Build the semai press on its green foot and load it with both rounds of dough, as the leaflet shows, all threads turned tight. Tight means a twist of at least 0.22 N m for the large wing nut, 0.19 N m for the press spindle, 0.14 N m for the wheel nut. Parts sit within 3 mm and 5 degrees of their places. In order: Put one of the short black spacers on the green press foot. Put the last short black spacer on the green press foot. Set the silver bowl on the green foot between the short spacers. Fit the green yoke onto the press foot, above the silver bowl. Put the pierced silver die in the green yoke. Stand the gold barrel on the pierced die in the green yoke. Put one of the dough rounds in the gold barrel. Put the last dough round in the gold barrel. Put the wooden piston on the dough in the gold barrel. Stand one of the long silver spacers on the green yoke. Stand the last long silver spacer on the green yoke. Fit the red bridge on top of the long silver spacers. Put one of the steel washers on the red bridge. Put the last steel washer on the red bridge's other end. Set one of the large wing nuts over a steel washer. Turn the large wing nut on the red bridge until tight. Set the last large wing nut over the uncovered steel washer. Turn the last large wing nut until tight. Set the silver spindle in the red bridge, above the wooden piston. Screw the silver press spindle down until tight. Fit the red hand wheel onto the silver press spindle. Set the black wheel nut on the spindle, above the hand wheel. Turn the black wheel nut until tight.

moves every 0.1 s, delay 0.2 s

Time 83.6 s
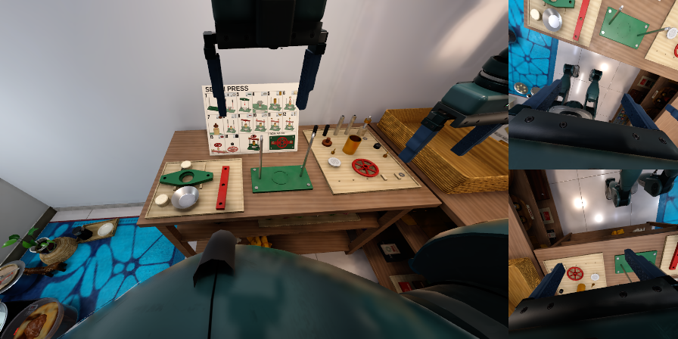C548 R589556315500600501401500484110e632516254 L505533314499600500599501516110e435492291 E491547

hold
B501498499
B503494498
B507487496
B511480493
B513475491
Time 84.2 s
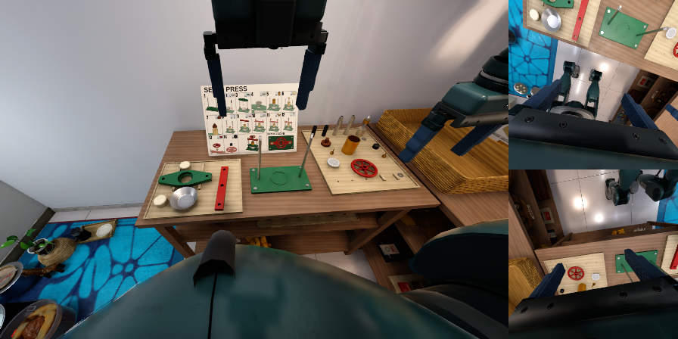C548 R589556315500600501401500484110e632516254 L505533314500600501599500516110e435492291 E491547

B515471490
B517468489
B518466488
B518465488
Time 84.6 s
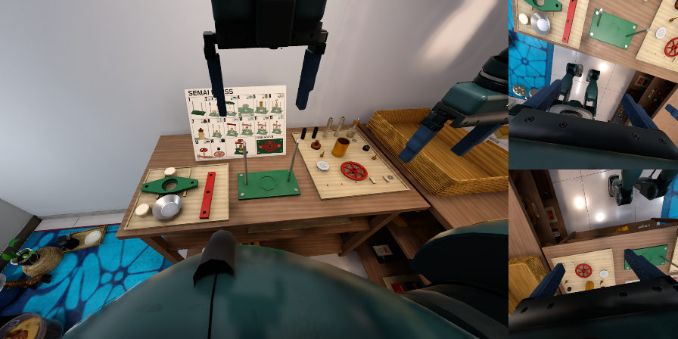C548 R589556315500600501401500484110e630516254 L505533314500600501599500516110e433492290 E491547

B518466488
B517468489
B515471490
B513475492
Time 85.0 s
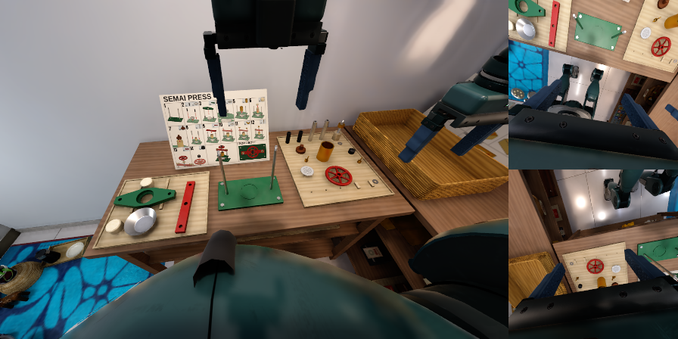C548 R589556315500600501401500484110e632516254 L505533314499600500599501516110e435492291 E491547

B510481493
B507487495
B503493498
hold
